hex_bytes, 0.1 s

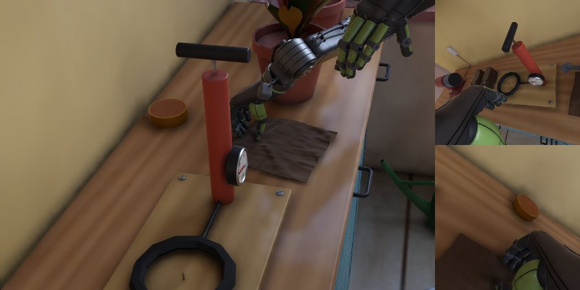R 27 685 1050, 0 100 0, -87 0 50, 24, tips 15 28 124, 21 67 125, 4 66 125, -13 66 121, -27 68 109. L 223 394 804, 0 100 0, 94 0 35, 96, tips 15 12 123, 21 -106 124, 4 -106 125, -13 -107 122, -28 -104 102. Camera 700, -3 56 83, 100 6 0

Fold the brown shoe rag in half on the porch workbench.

7FF7F5802800800800D3C80080F8008007DE8018007F07FD8007DF8007FF7DE800800800800800800800000800800800800800800800800800800800800800800800
